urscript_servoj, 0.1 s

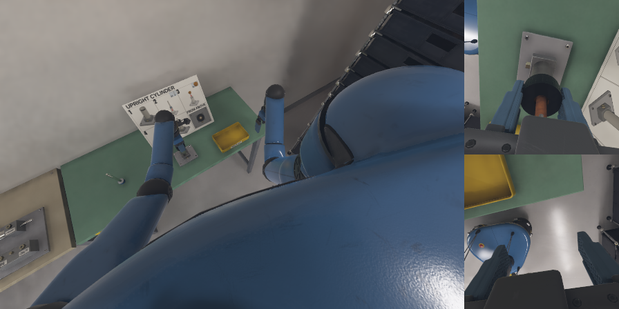R joints 33 15 97 0 -112 -33, 448 -456 1028, 0 0 -100, 0 -100 0, 94. L joints -24 36 55 0 -92 118, 595 -11 986, 0 0 -100, 100 7 0, 48. Torso joints 845. Base. Camera 85 -33 1750, 38 -22 -90, -51 -86 0
servoj([0.5770, 0.2628, 1.6881, -0.0002, -1.9513, -0.5771]) # right
rq_move(0) # right
servoj([-0.4128, 0.6321, 0.9649, 0.0005, -1.5995, 2.0519]) # left
rq_move(125) # left
set_torso([0.845])
set_base([0.000, 0.000, 0.0000])

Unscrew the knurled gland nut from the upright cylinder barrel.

servoj([0.5764, 0.2609, 1.6926, -0.0004, -1.9530, -0.5765]) # right
servoj([-0.4099, 0.6263, 0.9737, 0.0022, -1.6026, 2.5027]) # left
rq_move(151) # left
set_base([0.000, 0.000, 0.0004])
